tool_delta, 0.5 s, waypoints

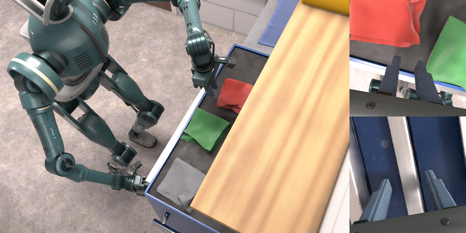R -202 1355 447, 98 0 -18, 0 -100 1, 51. L 17 943 646, 17 98 -7, -42 1 -91, 22. Base. Camera 1417, -10 86 50, 99 12 0

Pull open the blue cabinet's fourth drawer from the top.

R500499523500500500498 B500500500
